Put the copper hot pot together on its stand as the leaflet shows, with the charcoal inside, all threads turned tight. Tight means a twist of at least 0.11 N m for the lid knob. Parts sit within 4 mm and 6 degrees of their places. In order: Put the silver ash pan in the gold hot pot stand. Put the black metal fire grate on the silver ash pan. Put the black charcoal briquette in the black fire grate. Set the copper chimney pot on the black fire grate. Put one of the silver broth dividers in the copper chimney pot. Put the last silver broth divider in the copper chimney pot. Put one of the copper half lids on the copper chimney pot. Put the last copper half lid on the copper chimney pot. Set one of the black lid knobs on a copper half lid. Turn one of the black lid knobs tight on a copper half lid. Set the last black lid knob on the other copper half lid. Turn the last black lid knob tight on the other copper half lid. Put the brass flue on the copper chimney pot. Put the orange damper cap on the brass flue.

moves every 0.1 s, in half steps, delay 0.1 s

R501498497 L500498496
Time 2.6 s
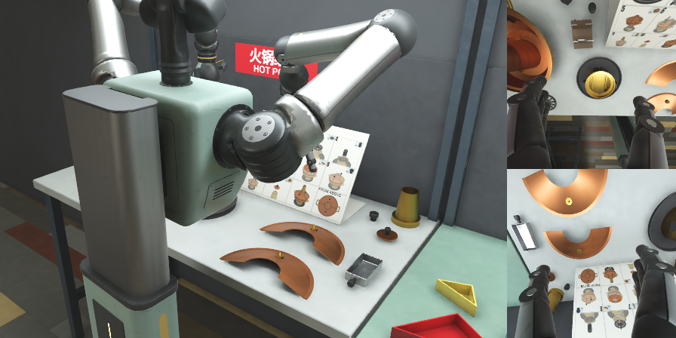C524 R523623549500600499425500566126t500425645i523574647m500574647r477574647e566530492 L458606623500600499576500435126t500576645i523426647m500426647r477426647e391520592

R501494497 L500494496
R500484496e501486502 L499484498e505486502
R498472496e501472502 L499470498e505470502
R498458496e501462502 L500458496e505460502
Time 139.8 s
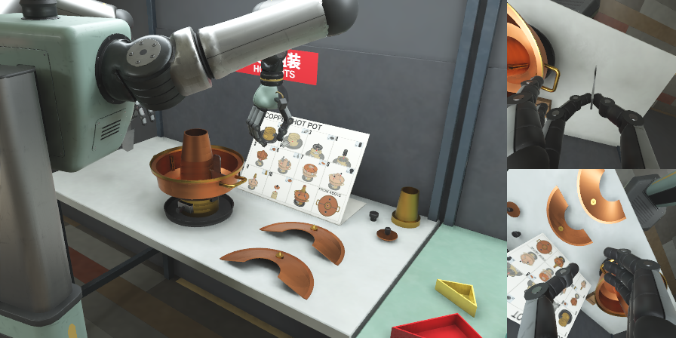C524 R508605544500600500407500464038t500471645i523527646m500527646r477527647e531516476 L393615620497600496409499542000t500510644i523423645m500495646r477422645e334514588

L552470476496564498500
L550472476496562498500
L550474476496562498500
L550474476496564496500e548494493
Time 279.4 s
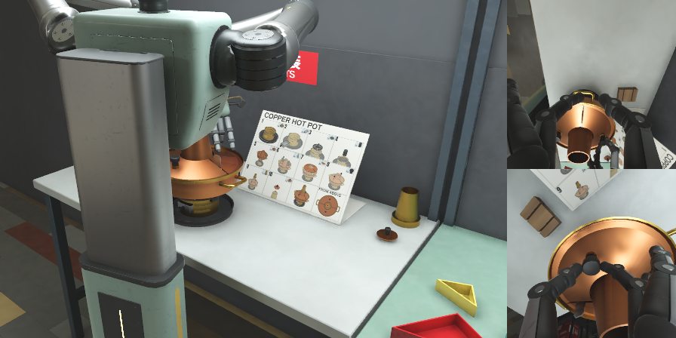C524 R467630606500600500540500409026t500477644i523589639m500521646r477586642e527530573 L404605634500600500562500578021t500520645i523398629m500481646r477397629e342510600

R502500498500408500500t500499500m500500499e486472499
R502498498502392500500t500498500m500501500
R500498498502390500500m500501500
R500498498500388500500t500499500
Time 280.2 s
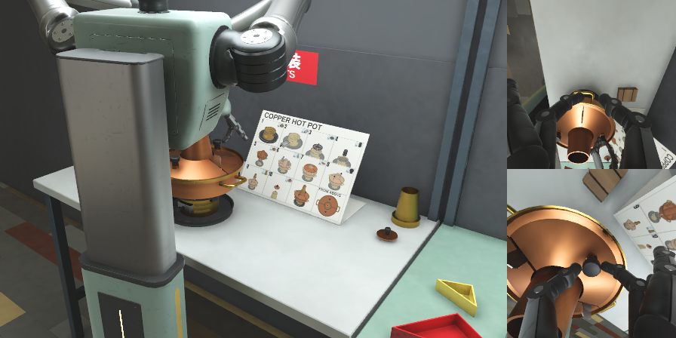C524 R468630607500600500596500526028t500476645i523596635m500522646r477595636e522518572 L403605634500600500562500578021t500520645i523398629m500481646r477397629e342510600

R502498498t500501500i500504497m500499500r500506495
Rt500503500i500501499m500496499r500504496
Rt500508498i500498501m500488496r500501499
Rt500513495i500495504m500480492r500496503
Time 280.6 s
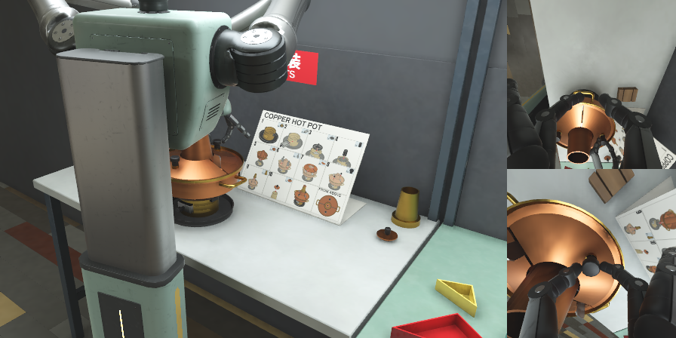C524 R468630607500600500594500533025t500477645i523601631m500520646r477600631e521518572 L404605634500600500563500578021t500520645i523398629m500481646r477397629e342510600

R500498498500516500500t500512496i500493505m500483494r500494505
R500498496500540500500t500511497i500495504m500484495r500494505
R500498496500568500500t500509497i500497502m500486495r500494505
R502498496500594500500i500499501m500487496r500493505
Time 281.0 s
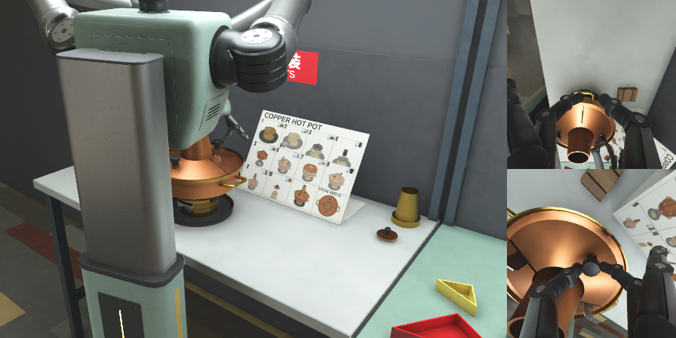C524 R467630607500600500599500512023t500478644i523590639m500519646r477595636e522519572 L404605634500600500563500578021t500520645i523398629m500481646r477397629e342510600

R502498496500604500500t500507498m500488496e512526503
R500498496500610500500i500498501m500490497
R500498496500610500500t500506498i500499501r500497502
R500498496500608502500i500499501m500491497r500497502
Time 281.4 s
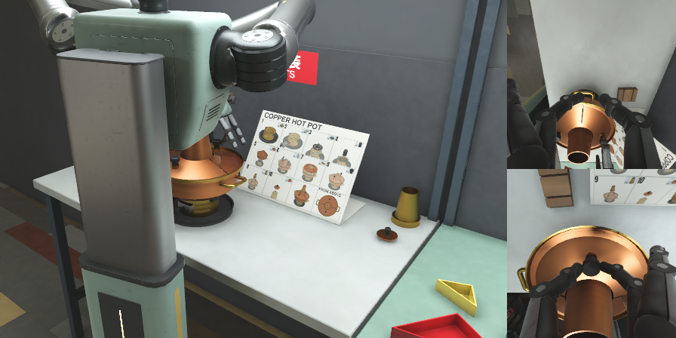C524 R467630606500600500578500437023t500478644i523588640m500519646r477589640e525525573 L404605634500600500562500578021t500520645i523398629m500481646r477397629e342510600

R500498496500588502500t500503499m500495499r500499501
R500498496500552500500t500501500i500500499m500499500r500501499e496504502
R500500498500510500500t500499500m500501500
R502500498500468500500i500501499r500502499e488484501
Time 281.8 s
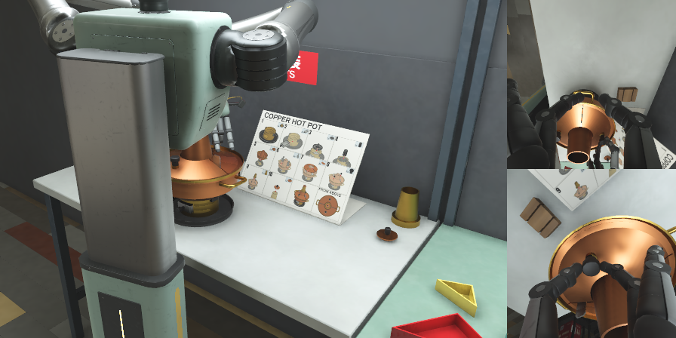C524 R467630606500600500535500406025t500477645i523587641m500520647r477587641e527529573 L404605634500600500563500578021t500520645i523398629m500481646r477397629e342510600

R502498496500434500500t500499500i500504498m500501500
R502498498502406500500t500499500
R502498498502394500500t500497500i500504498m500502500
R504498498500392500500
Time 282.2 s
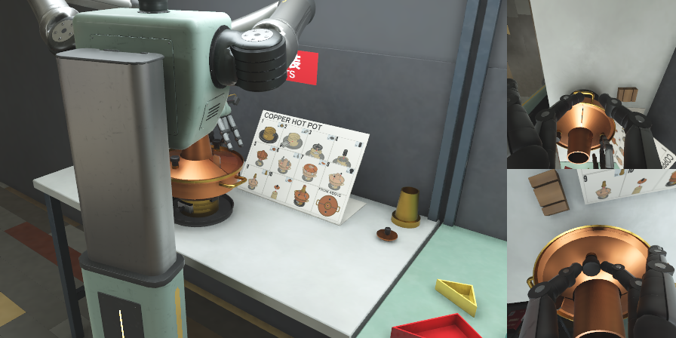C524 R467630606500600500579500439028t500476645i523588640m500521647r477588641e525525573 L403605634500600500562500578021t500520645i523398629m500481646r477397629e342510600

R502498498500392500500t500498500i500502498m500502500r500504497
R500498498502392500500i500504497m500502500r500508494e478466495
R502498498502412500500t500504500i500515488m500497500r500514489
R502498498500448500500t500502500i500515488m500496499
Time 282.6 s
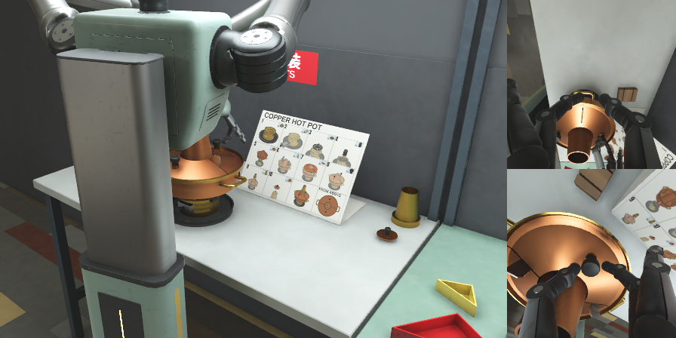C524 R467630607500600500599500516032t500474645i523589640m500524647r477591639e521518572 L404605634500600500562500578021t500520645i523398629m500481646r477397629e342510600

R502498498500490500500t500507498i500510492m500489497r500507494
R502500496500532500500t500511497i500501499m500483494r500499501
R502500496500566500500t500513496i500496503m500482493r500494505
R502498496500592502500t500511496i500494504m500484494r500494505
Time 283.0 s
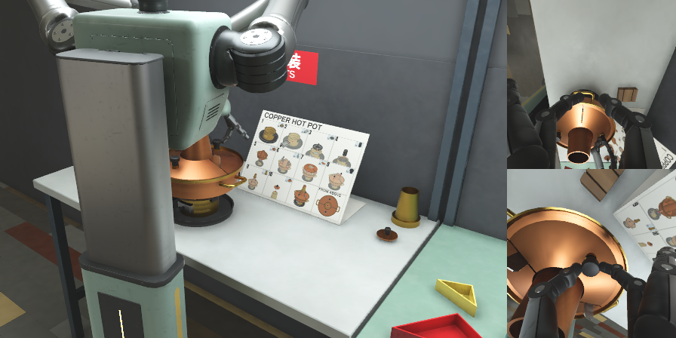C524 R467630607500600500599500512023t500477644i523596635m500518645r477597634e520517572 L404605634500600500562500578021t500520645i523398629m500481646r477397629e342510600

R502498496500606502500t500512496i500496503m500484494r500494504
R500498496500612500500t500511497i500498501m500485495r500495504
R500498496500610500500t500510497m500486495r500496503
R500498496500608500500m500487496r500495503e508526503
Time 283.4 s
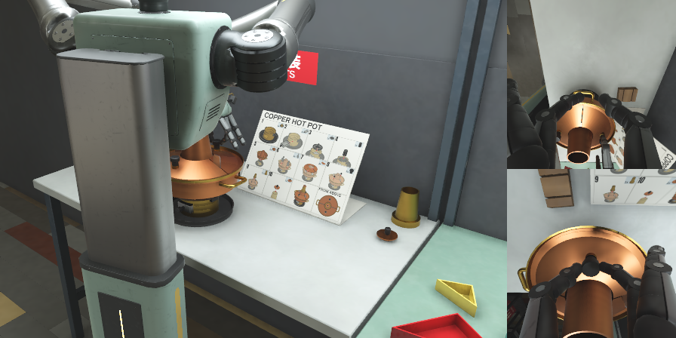C524 R467630606500600500577500436023t500478644i523588641m500518645r477591639e524524572 L404605634500600500563500578021t500520645i523398629m500481646r477397629e342510600

R500498496500586500500t500505499i500502499m500493498r500498501
R500498498500552500500t500500499m500499500r500502498
R500498498500510500500t500499500m500500499
R500498498500468500500m500500499r500503498
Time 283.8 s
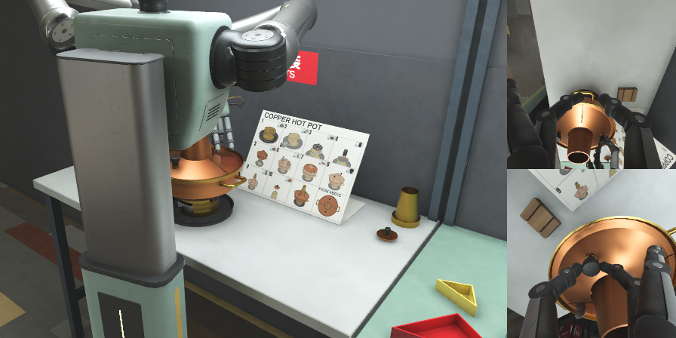C524 R467630606500600500535500406025t500477644i523587641m500519646r477589640e526528573 L404605634500600500562500578021t500520645i523398629m500481646r477397629e342510600

R502500498500434500500t500499500m500500499
R502500498500408500500t500499500m500501500
R502498498500392500500t500498500m500501500
R504498498502390500500t500498500m500502500
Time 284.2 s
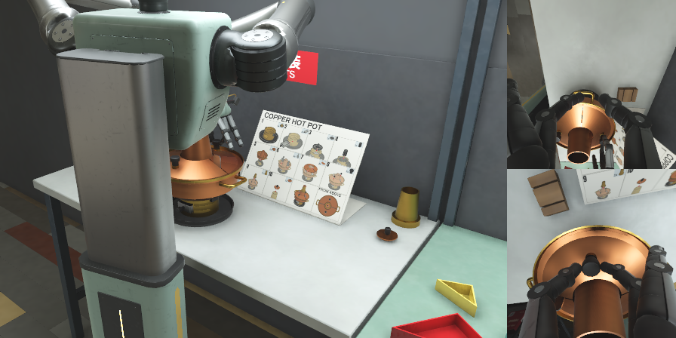C524 R467630606500600500579499439028t500476645i523588640m500521645r477591638e524525573 L404605634500600500562500578021t500520645i523398629m500481646r477397629e342510600

R502498498502392500500t500499500m500501500e482464495
R500498496500394500500i500504497m500502501r500503498
R502498496500412500500t500503500i500514489m500499501r500512491
R502498498500448500500t500501500m500499500
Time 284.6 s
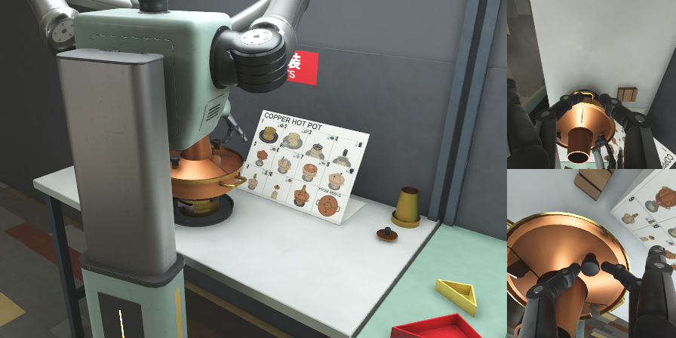C524 R467630606500600500599500516031t500474645i523590640m500523646r477593637e521518572 L404605634500600500562500578021t500520645i523398629m500481646r477397629e342510600

R502498498500490500500t500506499i500509493m500491498r500504496
R502498498500532502500t500511496i500499500m500484494r500498502
R502498496500568502500t500514495i500494505m500481492r500494505
R502498496500592500500i500494505m500483493r500494504
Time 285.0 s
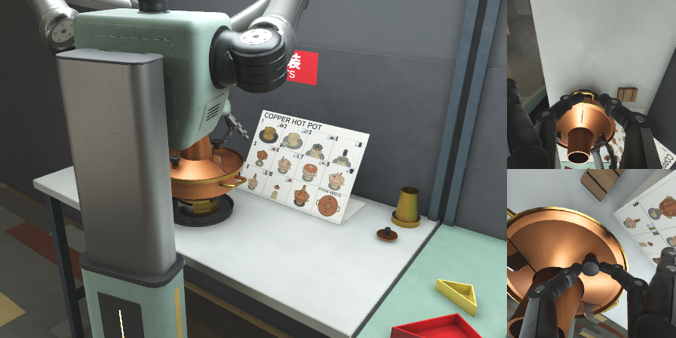C524 R467630606500600500599500512023t500477644i523598633m500518645r477597634e521517572 L403605634500600500562500578021t500520645i523398629m500481646r477397629e342510600

R500498496500606500500t500514496i500494505m500482494r500494504
R500498496500612500500i500494504r500495503
R500498496500610500500i500495503m500482493r500493504
R500498496500606500500t500512496i500497502m500483493r500493504e508526503
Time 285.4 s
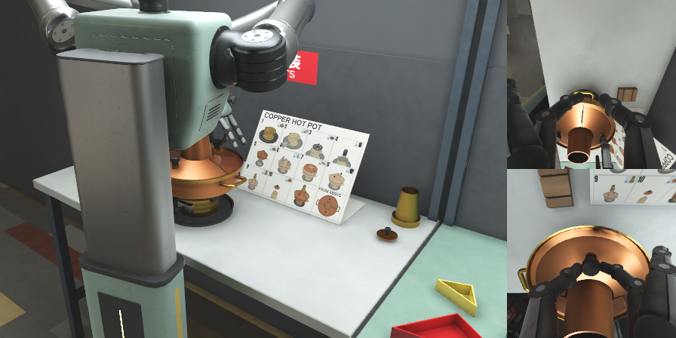C524 R467630606500600500578500437023t500478644i523591639m500518645r477590639e524524573 L404605634500600500562500578021t500520645i523398629m500481646r477397629e342510600

R500498496500588500500t500506498i500501500m500491497r500498501
R502498498500550500500t500500499i500502499m500499500r500504498
R502498498500508500500t500499500m500501500r500505497
R502498498500470500500
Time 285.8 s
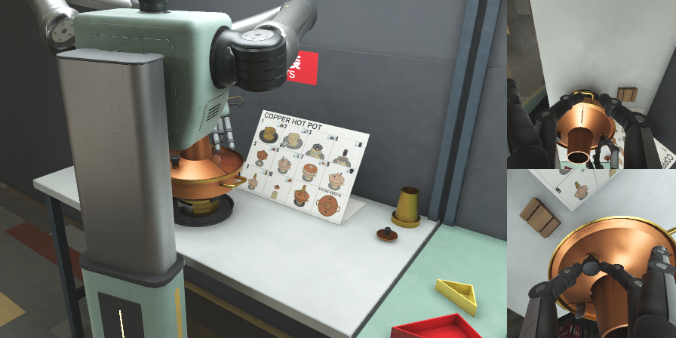C524 R467630606500600500535500406025t500477644i523591639m500520646r477589640e526528573 L404605634500600500562500578021t500520645i523398629m500481646r477397629e342510600

R500498498500434500500t500499500
R502500498502408500500t500499500m500500499
R502500498502394500500t500498500m500501500
R502498498500388500500m500501500e484468497
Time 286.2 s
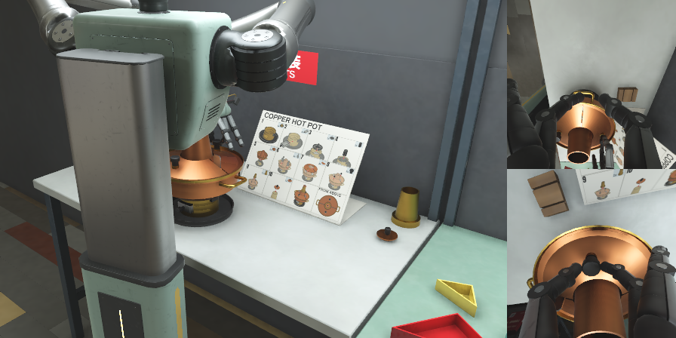C524 R467630606500600500579500439027t500476644i523591639m500521645r477590639e525525573 L404605634500600500563500578021t500520645i523398629m500481646r477397629e342510600

R502498498500390500500
R502498498500392500500i500503498m500502500r500503498
R502498496500414500500t500503501i500511490m500499501r500512491
R502498496500448500500t500501500m500498500
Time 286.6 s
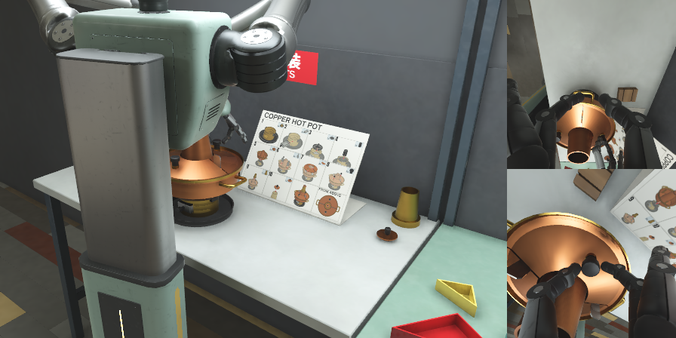C524 R468630607501600500599500516030t500475644i523593638m500522646r477592637e521518572 L403605634500600500562500578021t500520645i523398629m500481646r477397629e342510600

R502500498500476502500t500506499i500506495m500491498r500504496
R502498498t500512496i500501499m500483494r500497502
Rt500514495i500497502m500481493r500494505
Rt500512496i500495504m500484494r500494505
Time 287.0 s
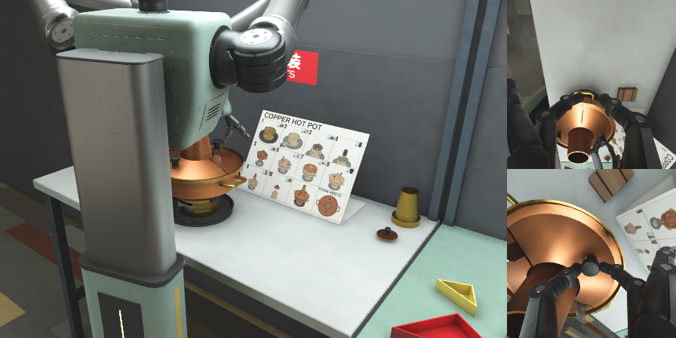C524 R468630606500600500595500532023t500477644i523596635m500518645r477598633e521517572 L404605634500600500562500578021t500520645i523398629m500481646r477397629e342510600

Ri500496503r500494505
R500496498500514500500t500510497i500498501m500487496r500493505
R500496498502538500500i500498501r500494504
R500496496502566500500t500509497m500488496e504514504
